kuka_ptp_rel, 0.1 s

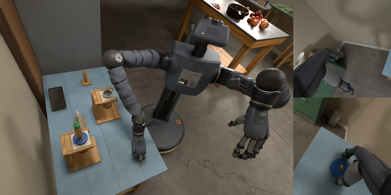R joints -63 140 32 111 45 -25 80, 543 -195 17, 0 0 -100, 93 37 0, 56, tips 15 9 125, 24 80 126, 6 80 126, -10 40 66, -22 39 59. L joints 118 19 -72 70 -103 101 -132, 594 85 451, 0 0 -100, -100 0 0, 96, tips 15 12 123, 21 -106 124, 4 -106 125, -13 -107 122, -28 -104 102. Torso joints 576. Base. Camera 904 -267 915, -65 4 -76, -16 97 19

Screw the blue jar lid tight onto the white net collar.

R: GRIP(40.2)
R: SET_thumb({thumb_x -0.1, thumb_y 13.5, thumb_z -1.0})
R: SET_index({index_x -0.9, index_y -1.1, index_z -0.9})
R: SET_middle({middle_x 0.0, middle_y -7.2, middle_z -1.9})
R: SET_ring({ring_x 0.0, ring_y 0.0, ring_z -1.8})
R: SET_little({little_x 0.8, little_y 0.0, little_z -2.1})
